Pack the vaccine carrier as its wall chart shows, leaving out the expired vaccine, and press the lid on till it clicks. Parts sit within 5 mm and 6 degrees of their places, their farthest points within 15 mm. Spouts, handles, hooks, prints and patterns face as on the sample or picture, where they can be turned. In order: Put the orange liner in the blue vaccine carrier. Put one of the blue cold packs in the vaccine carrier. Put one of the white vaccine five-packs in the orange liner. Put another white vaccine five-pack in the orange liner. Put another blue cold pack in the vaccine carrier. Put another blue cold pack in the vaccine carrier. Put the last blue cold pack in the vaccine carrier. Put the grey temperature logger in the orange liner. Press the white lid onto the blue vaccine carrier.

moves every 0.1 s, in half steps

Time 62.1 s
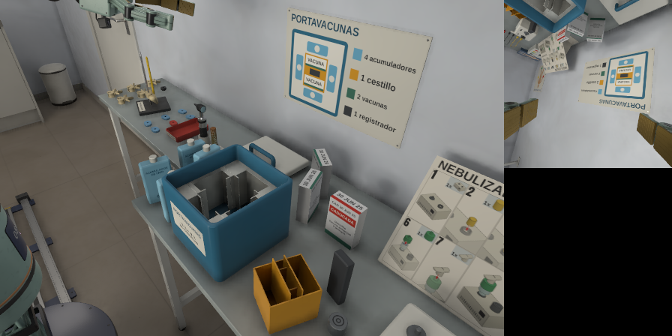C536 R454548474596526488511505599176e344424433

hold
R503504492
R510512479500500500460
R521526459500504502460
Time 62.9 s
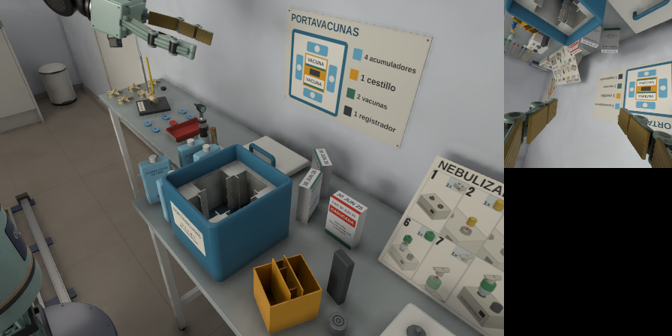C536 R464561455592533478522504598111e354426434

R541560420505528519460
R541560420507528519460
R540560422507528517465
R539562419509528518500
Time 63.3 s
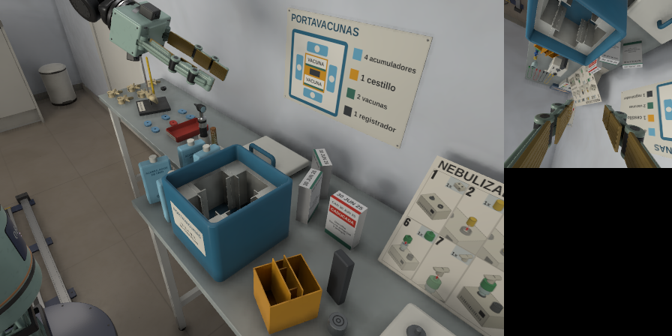C536 R472573440582544464538503592061e366429433

R540562422509528518500
R539560419509528518500
R540560422511526516500
R539560419512526514500
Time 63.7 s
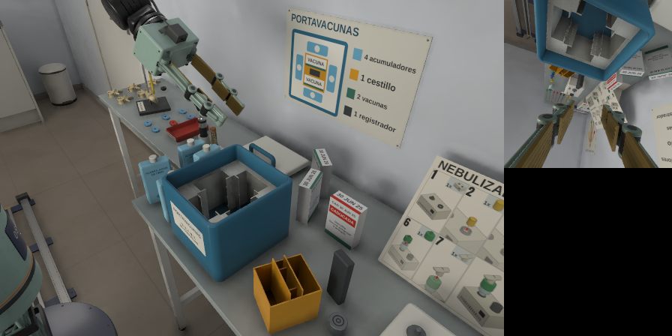C536 R482588420566558451558503581055e380434430

R539562419512526514500
R540562422514526515500
R540560422514526513500
R540562422514526513500
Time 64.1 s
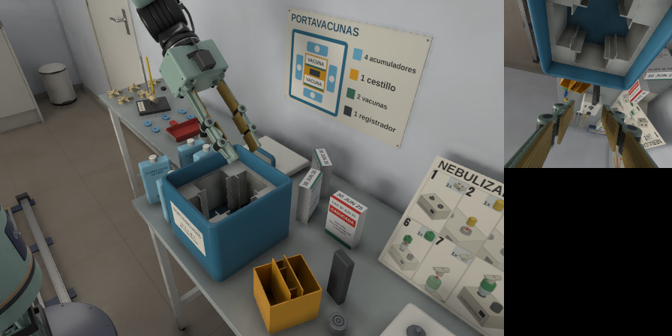C536 R491602402548569446573502568055e395440424

R542562424514526511500
R540562422517526509500
R538562421517526509500
R538562421517524507500
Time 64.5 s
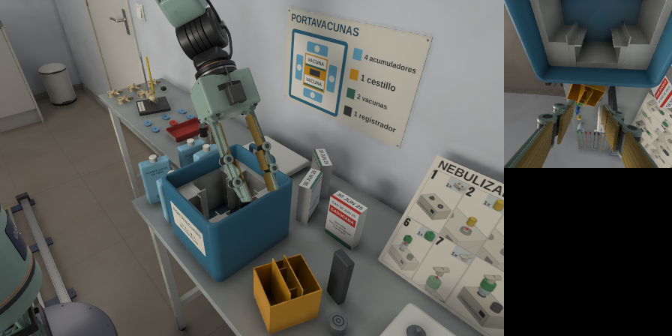C536 R499616385531579446586502552055e412448414

R540562424517524507500
R540562424515522505500
R539564426514520502500
R535560431510516502500
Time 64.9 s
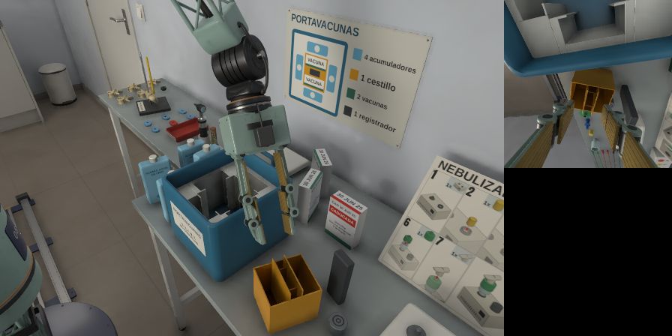C536 R508630368518585451593501536055e426458402

R531554438506508499500
R524542456504502499500
R513528472
R506516489
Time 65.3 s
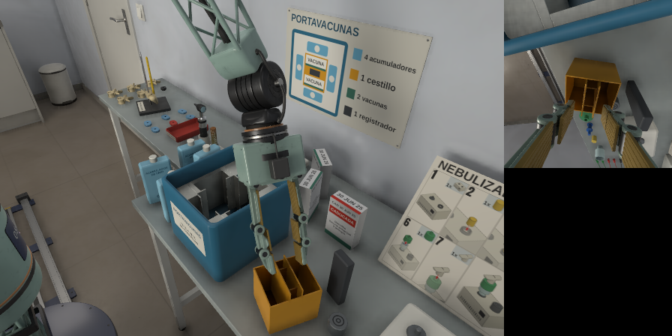C536 R512639359516587454594501533055e435465394

R502504498498500498500
hold
hold
R500502500
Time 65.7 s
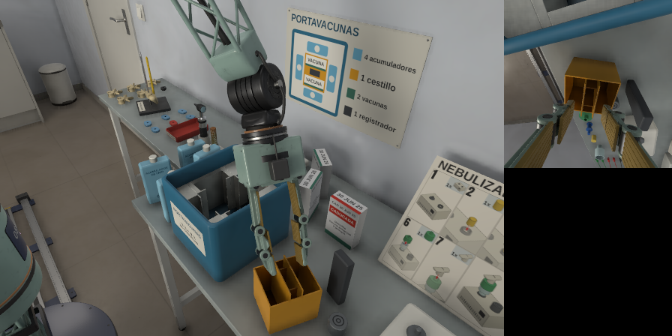C536 R512639359516587453594500533055e435466394

R500508498
R503518494
R505528493
R505532493
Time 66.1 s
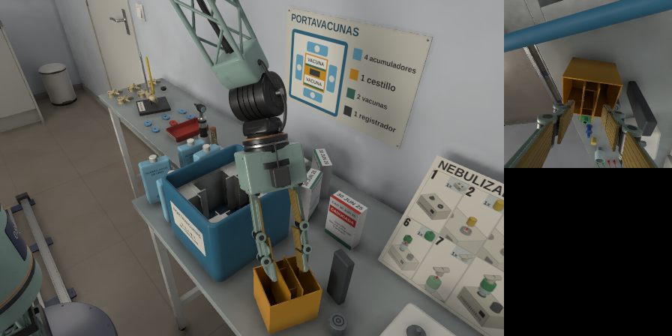C536 R513643358516587453594501533055e438468393

R503526492
R501516494500500498470
R500508498
R500506500
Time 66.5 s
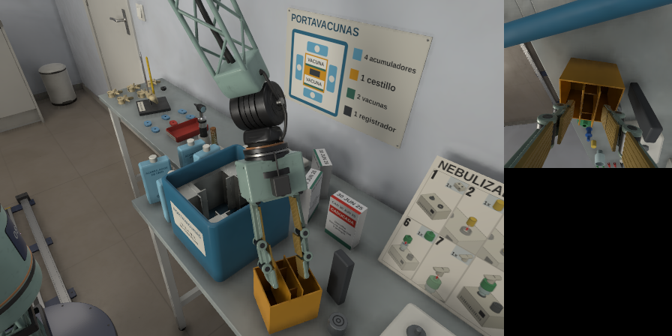C536 R514646357517587453594500533052e440471393

R500502500
hold
hold
hold
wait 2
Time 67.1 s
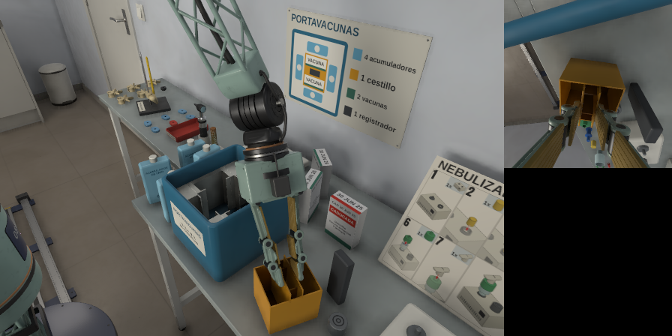C536 R514647357517587453594500533029e440471393

R500484500
R500462500
R498432500
R500408500
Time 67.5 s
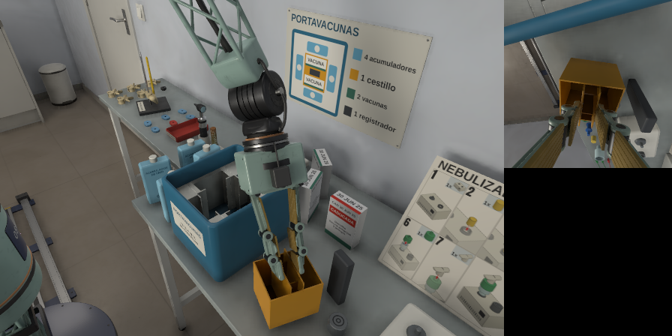C536 R514639357517587453594500534029e436466392

R498394500
R500390502
R496390510498498502500
R489392518498494502500
